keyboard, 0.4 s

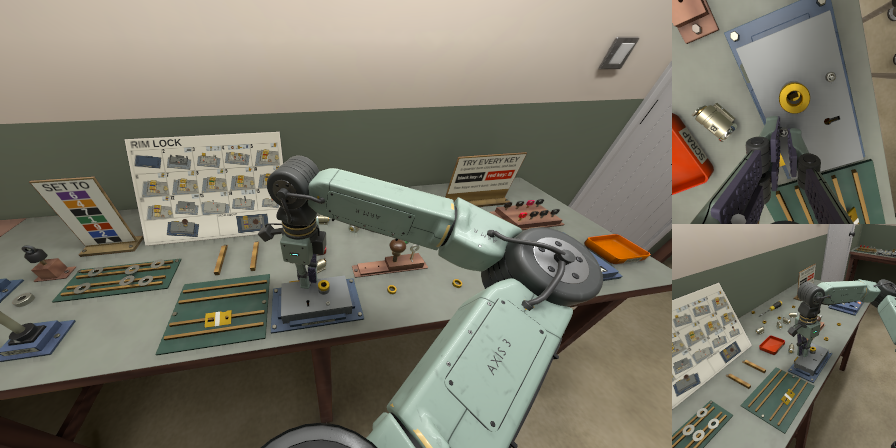R -68 435 355, 0 100 0, -19 0 -98, 7. Base. Camera 490, 0 61 79, 100 0 0

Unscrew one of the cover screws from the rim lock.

> d2 s5 q51 x2
